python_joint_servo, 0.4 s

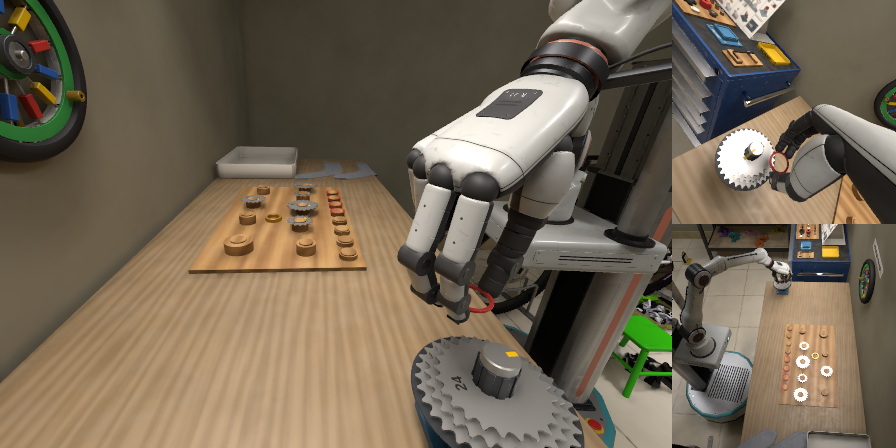R joints -57 23 88 -39 45 34, 482 560 152, 0 -1 -100, 88 47 0, 35, tips 21 38 177, 33 94 178, 9 93 177, -14 61 80, -31 59 72. Torso joints 476. Base. Camera 611 808 319, 1 -92 -39, -100 -3 3
arm.servo_j([-0.989, 0.404, 1.535, -0.684, 0.788, 0.585])
arm.gripper.move(0.035)
arm.move_thumb(0.021, 0.038, 0.177)
arm.move_index(0.033, 0.094, 0.178)
arm.move_middle(0.009, 0.093, 0.177)
arm.move_ring(-0.014, 0.061, 0.080)
arm.move_little(-0.031, 0.059, 0.072)
torso.move(0.476)
base.move(0.000, 0.000, 0.000)

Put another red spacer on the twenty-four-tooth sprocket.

arm.servo_j([-1.050, 0.507, 1.417, -0.724, 0.825, 0.642])
arm.gripper.move(0.020)
arm.move_thumb(0.022, 0.045, 0.175)
arm.move_index(0.033, 0.091, 0.177)
arm.move_middle(0.009, 0.091, 0.177)
arm.move_ring(-0.015, 0.061, 0.080)
arm.move_little(-0.030, 0.059, 0.072)
